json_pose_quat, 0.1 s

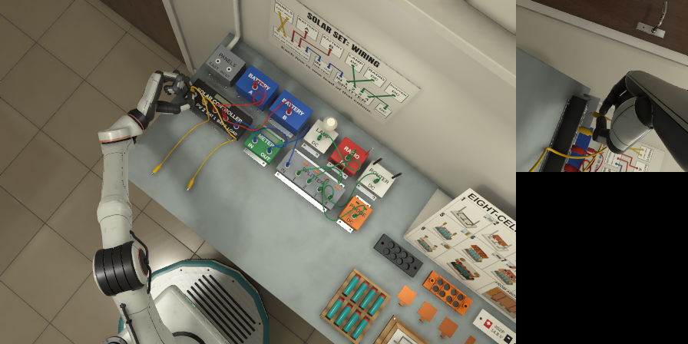R 642 557 74, 80 -49 -34, 53 85 3, 0, tips 24 52 154, 26 78 157, 9 64 89, -15 61 79, -31 60 72. Base. Camera 441 90 1404, 12 11 -99, 72 -70 1
{"arm": {"position": [0.642, 0.557, 0.074], "rotation": [0.555, 0.233, 0.785, -0.146], "gripper": 0.000, "thumb": [0.024, 0.052, 0.154], "index": [0.026, 0.078, 0.157], "middle": [0.009, 0.064, 0.089], "ring": [-0.015, 0.061, 0.079], "little": [-0.031, 0.060, 0.072]}, "base": [0.000, 0.000, 0.000]}

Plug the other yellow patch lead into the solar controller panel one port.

{"arm": {"position": [0.641, 0.558, 0.068], "rotation": [0.556, 0.233, 0.784, -0.145], "thumb": [0.025, 0.059, 0.151], "index": [0.027, 0.071, 0.153], "middle": [0.009, 0.064, 0.088], "ring": [-0.015, 0.062, 0.078], "little": [-0.031, 0.059, 0.071]}}
